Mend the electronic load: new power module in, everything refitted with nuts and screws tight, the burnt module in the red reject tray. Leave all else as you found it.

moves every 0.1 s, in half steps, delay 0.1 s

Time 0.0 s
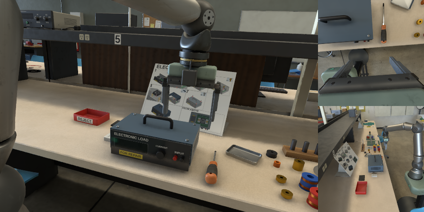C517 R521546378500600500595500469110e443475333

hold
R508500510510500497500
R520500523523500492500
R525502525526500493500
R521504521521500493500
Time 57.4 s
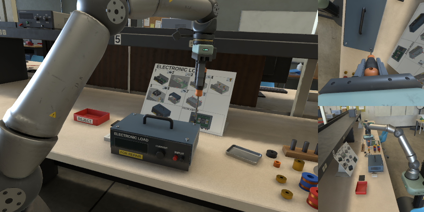C517 R536534428500600500505500600031e471487366

R501498502501612502500
R503500501498618501500
R503500501498618501500
R504500500500616500500
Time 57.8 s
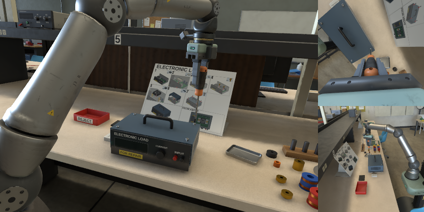C517 R536534429500600500578500562031e470488368

R504500500500616500500
R502500499500616500500
R502500499500616500500
R503498496500616500500
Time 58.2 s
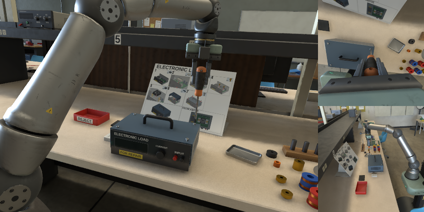C517 R537534428500600500598500479031e468488371

R503500496500616500500
R501500497500616500500e486504517
R501500497500618500500
R499500498500616500500
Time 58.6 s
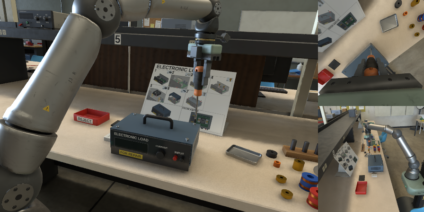C517 R537534428500600500546500411031e466489374

R500500496500616500500
R498500497500616500500
R496500497502618499500
R496500497502618499500
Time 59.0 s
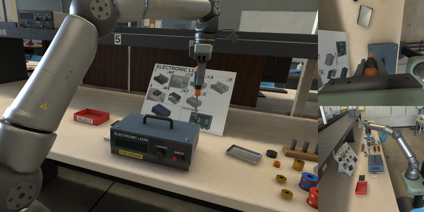C517 R537534427500600500460500409031e463489376

R497498499500616500500
R498500501501616502500
R497500502501616502500
R496500500500608500500
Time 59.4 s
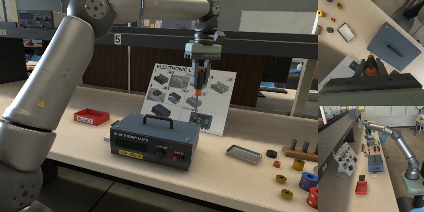C517 R536534427500600500403500474031e461489379

R498508501500568500500
R500514500500516500500
R502510499500454500500
R502506499500406500500
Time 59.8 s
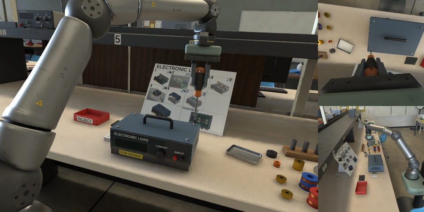C517 R536535427500600501400500508031e459490381

R503504498500386500500
R504506500500382500500
R504504503497382499500
R504504503497380499500
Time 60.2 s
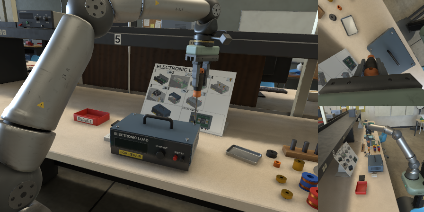C517 R536535427500600501428501431031e461489377

R503504501500380500500
R503504501500382500500
R504504503500382500500
R502506503500382500500
